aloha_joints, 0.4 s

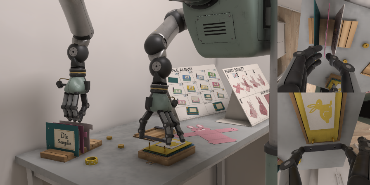R joints 84 10 -114 119 -59 -19 17, 313 42 83, -1 19 -98, -100 5 2, 99, tips 0 -61 145, 23 92 137, 0 55 149, -23 70 147. L joints 102 14 -127 80 -64 14 -105, 589 146 142, -1 11 -99, 16 -98 -11, 10, tips 0 15 145, 23 -12 146, 0 -13 146, -23 -13 146. Torso joints 817. Base. Camera -289 830 376, 64 -76 -14, -77 -64 -4
[1.774, 0.246, -2.212, 1.399, -1.120, 0.251, -1.836, 0.08, 0.000, 0.015, 0.145, 0.023, -0.012, 0.146, 0.000, -0.013, 0.146, -0.023, -0.013, 0.146, 1.472, 0.166, -1.990, 2.073, -1.028, -0.334, 0.294, 0.78, 0.000, -0.061, 0.145, 0.023, 0.092, 0.137, 0.000, 0.055, 0.149, -0.023, 0.070, 0.147, 0.817, 0.000, 0.000, 0.000]

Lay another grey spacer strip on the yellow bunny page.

[1.772, 0.230, -2.216, 1.385, -1.130, 0.257, -1.836, 0.07, 0.000, 0.015, 0.145, 0.023, -0.012, 0.146, 0.000, -0.012, 0.146, -0.023, -0.013, 0.146, 1.470, 0.171, -1.993, 2.074, -1.025, -0.337, 0.289, 0.67, 0.000, -0.060, 0.146, 0.023, 0.092, 0.137, 0.000, 0.050, 0.149, -0.023, 0.070, 0.147, 0.817, 0.000, 0.000, 0.000]
